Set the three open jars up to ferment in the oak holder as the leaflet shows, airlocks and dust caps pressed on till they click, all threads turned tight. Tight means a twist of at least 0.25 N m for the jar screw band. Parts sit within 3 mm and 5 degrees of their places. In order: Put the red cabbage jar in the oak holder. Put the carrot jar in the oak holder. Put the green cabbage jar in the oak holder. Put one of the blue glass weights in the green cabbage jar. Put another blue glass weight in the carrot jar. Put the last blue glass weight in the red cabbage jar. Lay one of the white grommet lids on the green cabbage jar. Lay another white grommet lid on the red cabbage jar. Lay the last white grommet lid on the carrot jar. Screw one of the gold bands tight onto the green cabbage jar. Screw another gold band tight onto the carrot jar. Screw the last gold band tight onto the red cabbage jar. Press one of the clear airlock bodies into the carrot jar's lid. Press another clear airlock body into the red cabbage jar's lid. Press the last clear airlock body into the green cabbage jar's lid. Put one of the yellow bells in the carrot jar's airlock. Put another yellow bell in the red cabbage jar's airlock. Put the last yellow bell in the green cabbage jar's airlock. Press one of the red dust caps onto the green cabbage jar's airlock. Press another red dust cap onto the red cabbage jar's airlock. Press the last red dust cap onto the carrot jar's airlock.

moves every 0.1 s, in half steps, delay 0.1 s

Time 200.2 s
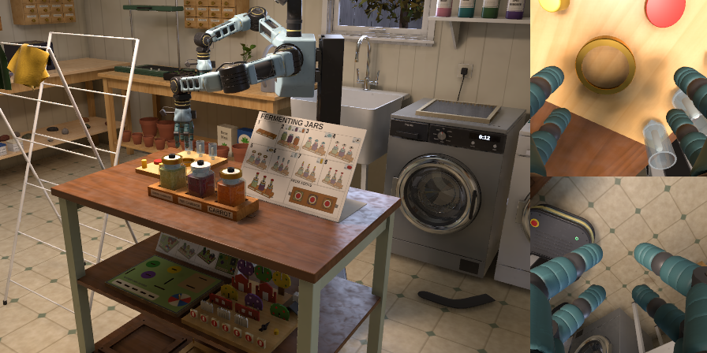C520 R428615870500600500467500594022t519481631i519519631m481519631r481481631e491539910 L422647743500600501502499600079t519548631i519452631m481452631r481548631e476575692

L499520490
hold
hold
hold
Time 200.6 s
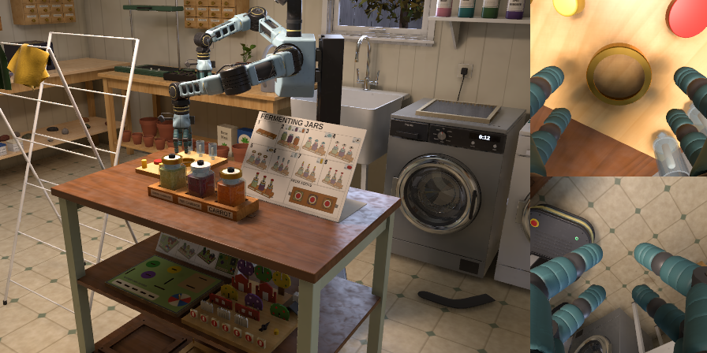C520 R428615871500600500467500594022t519481631i519519631m481519631r481481631e491539910 L421650741500600500500500600079t519548631i519452631m481452631r481548631e477577692

hold
hold
hold
L501498501
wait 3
L506514500
L510530499e497504503
L511554497
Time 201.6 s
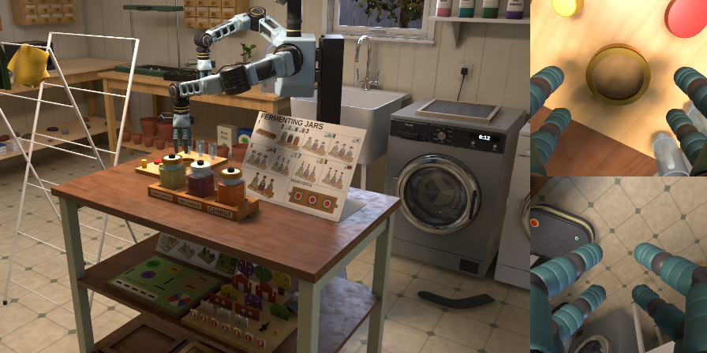C520 R428615871500600500467500594022t519481631i519519631m481519631r481481631e491539910 L421651741500600500500500600079t519548631i519452631m481452631r481548631e477577692

L510566496t500494500i500505500m500505500r500495500
L507562499
L504546499t500494500i500505500m500505500r500495500
L504524501t500494500i500505500m500505500r500495500
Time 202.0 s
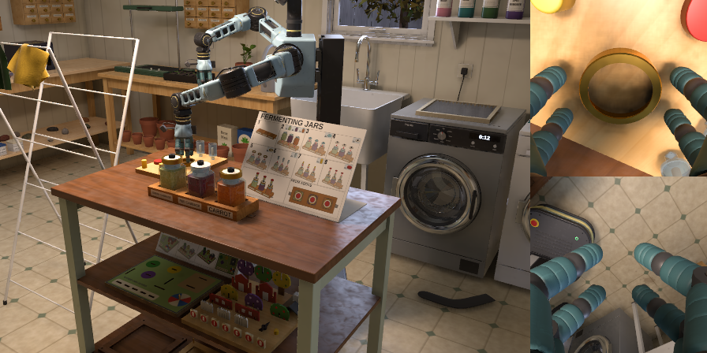C520 R428615871500600500467500594022t519481631i519519631m481519631r481481631e491539910 L422661740500600500500500600072t519544631i519455631m481455631r481545631e476580693

L503510500t500495500i500505500m500505500r500495500
Lt500495500i500505500m500505500r500495500
Lt500495500i500505500m500505500r500495500
Lt500495500i500505500m500505500r500495500
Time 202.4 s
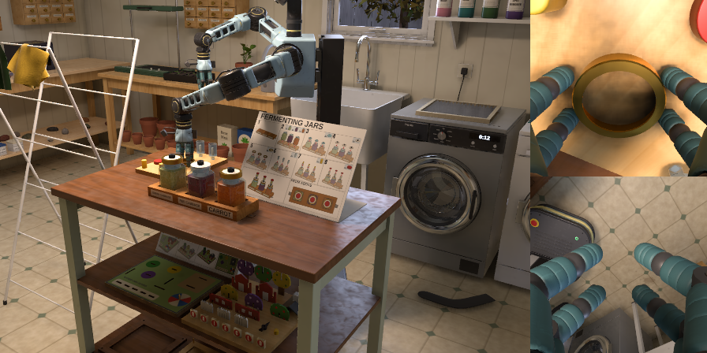C520 R428615871500600500467500594022t519481631i519519631m481519631r481481631e491539910 L422665741500600500500500600060t519537631i519461631m481461631r481540631e476581694

L501496499t499500500i500505500m500500499r500499500
L503484497t500498500m500504500r500496500
L504468493500496500500t500494499i500509499m500510499r500490499
L510446476500476500500t500490498i500514498m500516498r500485498
L517432458501452499500t500491499
